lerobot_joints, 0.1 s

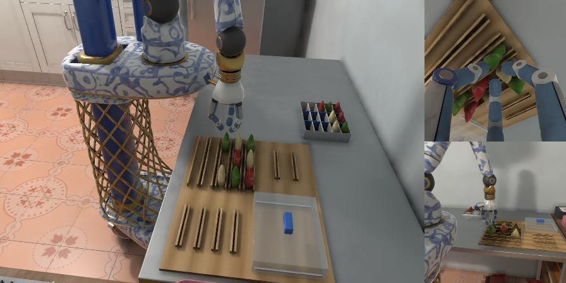R joints 38 29 -7 132 11 19 -75, 301 -234 90, 1 0 -100, 94 34 1, 20, tips 0 -18 147, 16 9 147, -15 9 147. Torso joints 579. Base. Camera 354 -1044 629, -10 80 -60, 99 13 2
{"j1.pos": 37.8, "j2.pos": 29.2, "j3.pos": -7.1, "j4.pos": 132.2, "j5.pos": 11.3, "j6.pos": 18.7, "j7.pos": -74.5, "grip.pos": 14, "thumb_x.pos": 0.0, "thumb_y.pos": -18.3, "thumb_z.pos": 146.9, "index_x.pos": 15.9, "index_y.pos": 9.4, "index_z.pos": 146.6, "middle_x.pos": -15.3, "middle_y.pos": 8.8, "middle_z.pos": 146.9, "t1.pos": 578.7, "forward.pos": 0.0, "left.pos": 0.0, "turn_left.pos": 0.0}

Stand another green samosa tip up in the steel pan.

{"j1.pos": 37.1, "j2.pos": 31.0, "j3.pos": -7.4, "j4.pos": 131.8, "j5.pos": 11.1, "j6.pos": 17.3, "j7.pos": -73.8, "grip.pos": 14, "thumb_x.pos": 0.0, "thumb_y.pos": -18.3, "thumb_z.pos": 146.9, "index_x.pos": 15.9, "index_y.pos": 9.5, "index_z.pos": 146.6, "middle_x.pos": -15.3, "middle_y.pos": 8.7, "middle_z.pos": 146.9, "t1.pos": 578.7, "forward.pos": -0.1, "left.pos": -0.1, "turn_left.pos": 0.0}
